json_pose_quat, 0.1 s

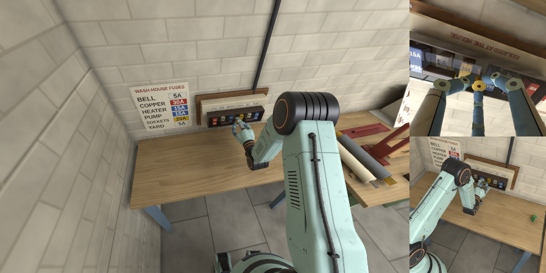R 637 -2 988, 99 16 4, -16 97 21, 18, tips 0 -14 145, 15 8 146, -16 11 146. Base. Head -3 48. Camera 50 206 1535, 67 -3 -75, -4 -100 0
{"arm": {"position": [0.637, -0.002, 0.988], "rotation": [0.708, 0.017, 0.693, 0.131], "gripper": 0.018, "thumb": [0.000, -0.014, 0.145], "index": [0.015, 0.008, 0.146], "middle": [-0.016, 0.011, 0.146]}, "base": [0.000, 0.000, 0.000], "head": [-0.044, 0.842]}

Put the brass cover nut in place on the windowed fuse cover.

{"arm": {"position": [0.638, 0.001, 0.988], "rotation": [0.654, 0.200, 0.665, 0.300], "gripper": 0.002, "thumb": [-0.002, -0.004, 0.140], "index": [-0.006, 0.005, 0.136], "middle": [0.010, -0.003, 0.128]}}
